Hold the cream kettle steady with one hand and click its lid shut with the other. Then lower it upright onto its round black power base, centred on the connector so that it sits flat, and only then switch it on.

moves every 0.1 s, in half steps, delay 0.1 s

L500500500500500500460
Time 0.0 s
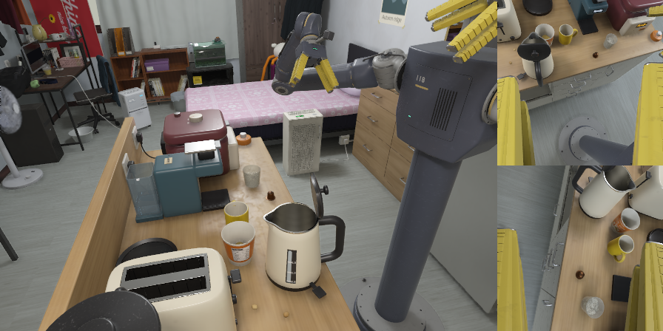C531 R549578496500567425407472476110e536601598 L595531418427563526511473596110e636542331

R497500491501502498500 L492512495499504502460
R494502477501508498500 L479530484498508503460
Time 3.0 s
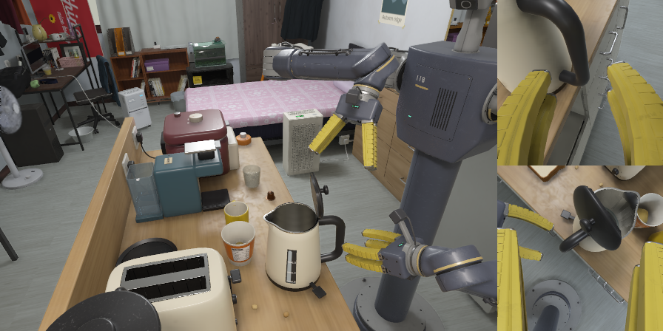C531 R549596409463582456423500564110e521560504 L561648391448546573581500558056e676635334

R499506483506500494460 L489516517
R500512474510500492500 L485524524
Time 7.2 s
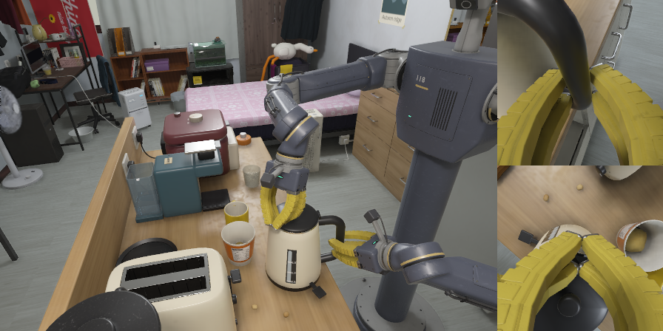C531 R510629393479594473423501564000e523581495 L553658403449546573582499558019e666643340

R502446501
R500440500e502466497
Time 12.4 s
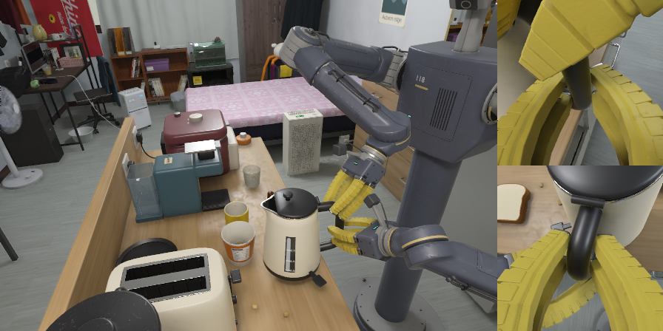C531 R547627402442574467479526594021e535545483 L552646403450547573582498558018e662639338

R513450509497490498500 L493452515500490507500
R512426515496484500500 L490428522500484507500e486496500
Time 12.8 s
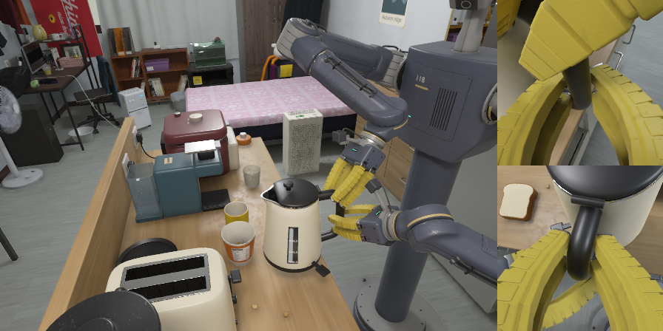C531 R547618404445574462471525592021e533540489 L552636406444547568576498565018e661637337

R454422535497476498500 L433424540500478507500
R428446534497480498500 L407450540500482507500
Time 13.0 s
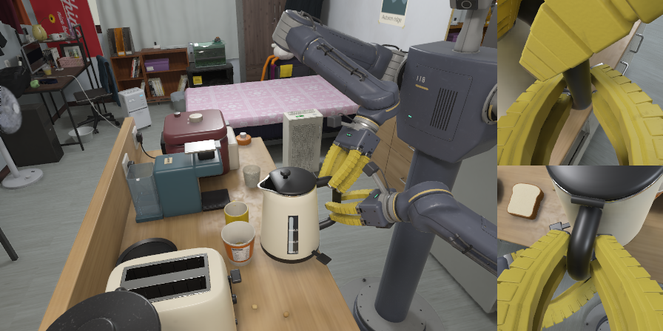C531 R543610407448574458463525589021e531536498 L548628409438548562570498571018e656636337

R416470531496486500500e468510601 L395472537500486507500
R409486530496488500500e473520590 L391488532502488508500
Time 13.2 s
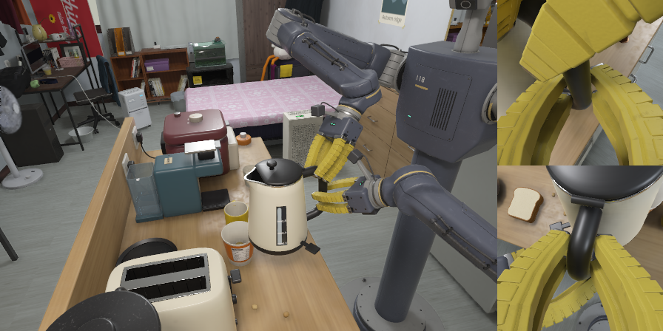C531 R534606411452575454457525587021e527535509 L538624413434548558566498575018e646636339

R408488529497488498500 L389492531500488507500
R409490527497488498500 L388492530500488507500
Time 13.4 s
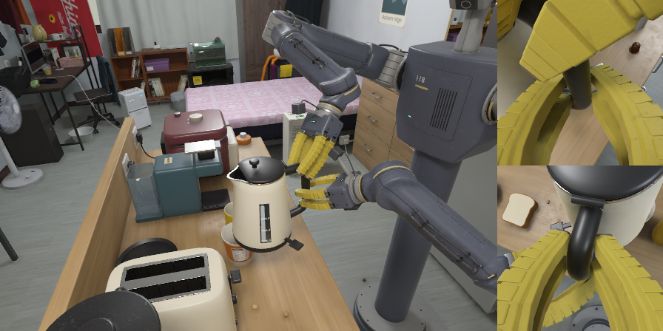C531 R523605414454575452453525585021e524537518 L528624417432547556563497578018e636637344

R407490526496488500500 L387492527499488509500
R408492524496488500500 L388494525499488509500
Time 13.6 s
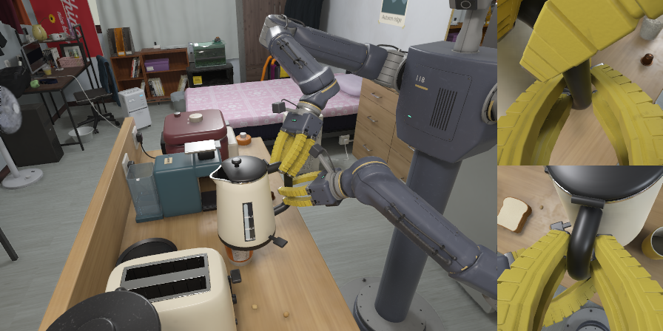C531 R513605416456575450450525583021e522541526 L517624419430547553559497580018e626637349

R407492523497488498500e492524552 L387494524497486508500
R406492520497488498500e493520543 L386494522498486506500
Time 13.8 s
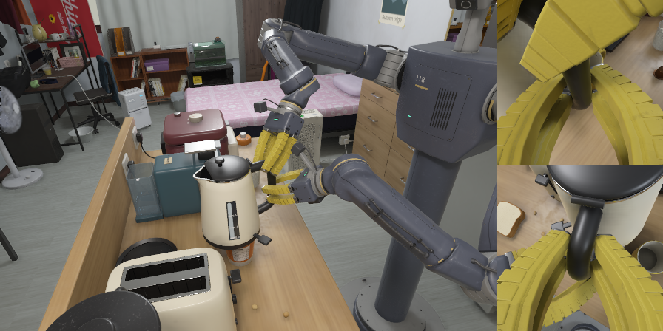C531 R502605419458575448446526580021e520544533 L506624422428547550556498583018e618636354

R406492520496488500500 L387494520500486507500
R407494519497488501500 L387496517499486509500
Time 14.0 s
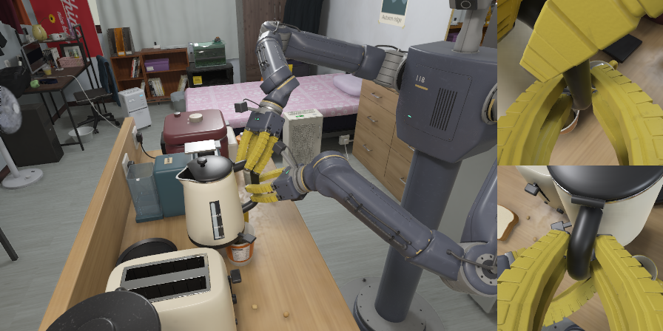C531 R488606421462575446441526577021e519548539 L492624425425547546551498586018e606634363

R405494517498488499500 L385496516497484508500
R405494515497488498500 L384496513498484506500
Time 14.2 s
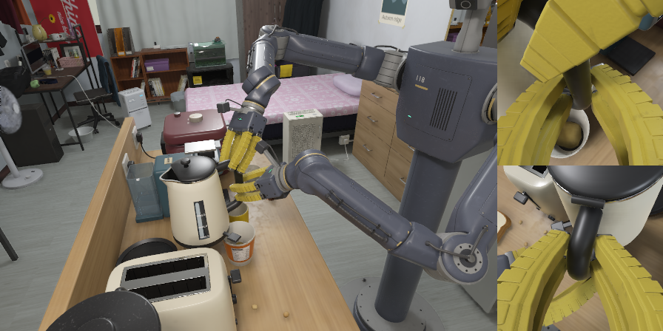C531 R477606423464575444438525574021e518551540 L481625427423547542547498588018e599632370

R403496514497488498500 L385498512498484506500
R403498511497488498500 L385500509498484506500
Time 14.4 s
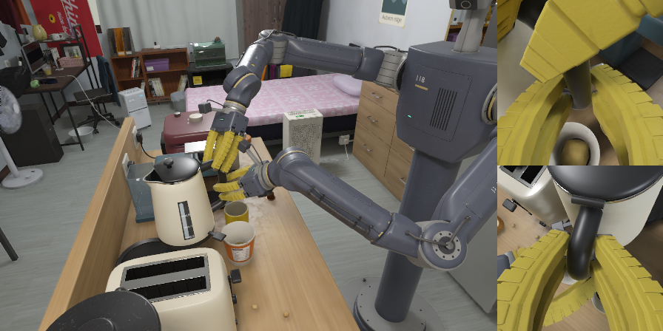C531 R469606424466575442435526571021e517553540 L473625428421548539544498590018e595631373

R405502510497488498500 L386502507497484508500
R414512508497490498500 L394514505497486508500
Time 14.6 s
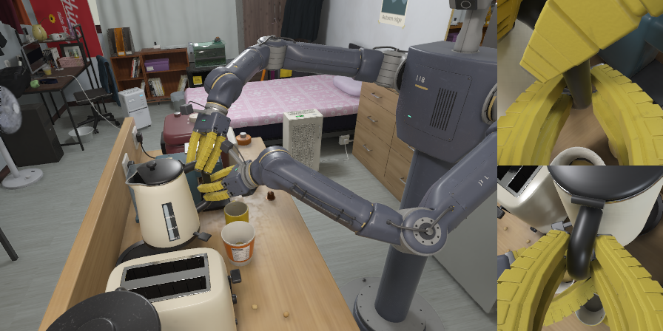C531 R458607425470575441431526568021e516558537 L461626429419548535539498592018e588627381

R422526507498492499500 L405528503498488506500
R440542504498494499500 L423544501498490506500
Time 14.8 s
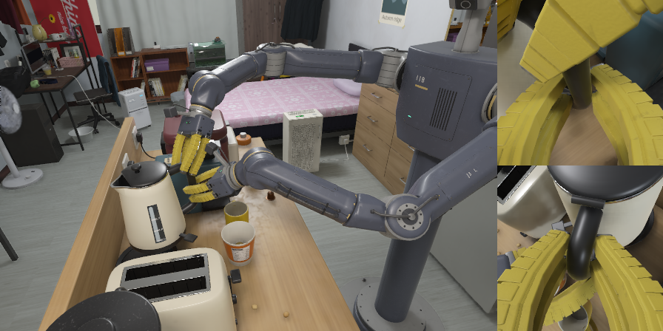C531 R446611426472574439428526564021e516566530 L449630430417547531535498594018e580622393

R455552504497496498500 L439552499497490505500
R472560503498498496500 L456560498
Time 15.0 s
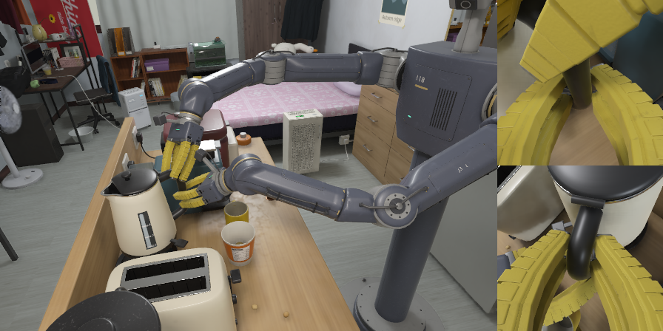C531 R441615426473574439427525563021e516568528 L444634430417546530533498594018e578621396

R482558502 L466560497
R493548500 L477548495
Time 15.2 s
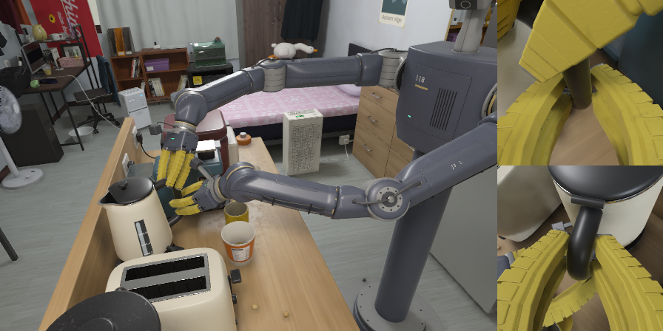C531 R438622427473574438426526563021e516574524 L441641431416547528531499595018e576620402

R500532500 L484534495
R504512500 L489514495
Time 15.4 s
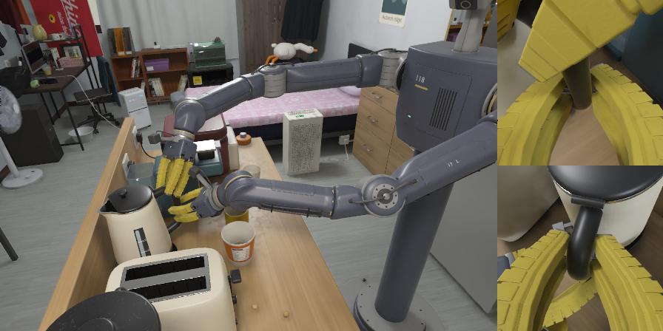C531 R436628427473574438426526563021e516578521 L439647431416547528531498595018e575620406

hold
L494492494
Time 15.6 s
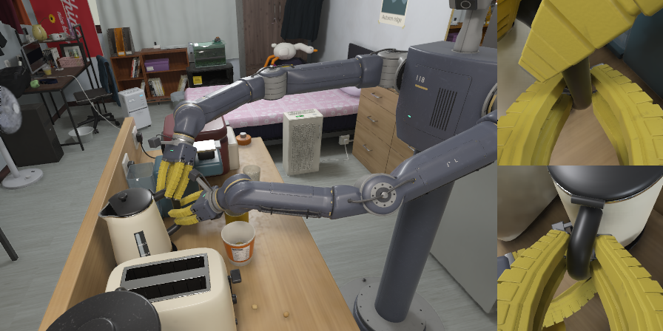C531 R436630427473574439426525563021e516580520 L439648431416547528531498595018e575620407

R510492499
hold
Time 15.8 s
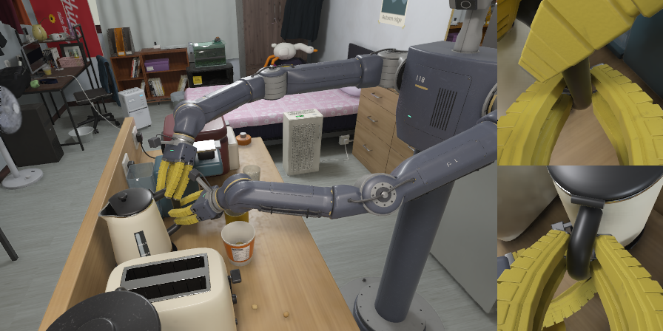C531 R436630427473574439426525563021e516580520 L439648431416547528531499595018e575620407

L493494496
R509500497 L494500491
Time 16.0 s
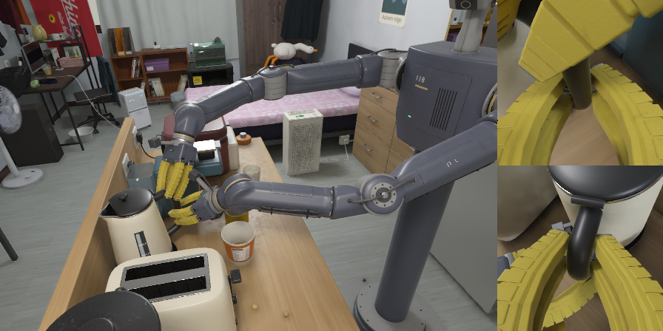C531 R436630427473574439426525563021e516580520 L439648431416547528531498595018e575620407

R510508495 L495508490
R510512495 L495512490
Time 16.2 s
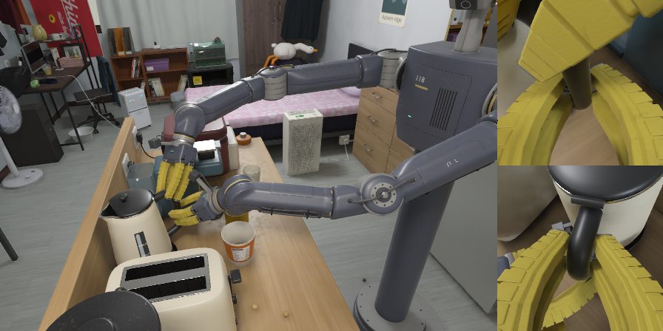C531 R436631426473574439426525563021e516581520 L439650430416547528531498595018e575621407

R509508497 L494510494
R510506499 L493508496
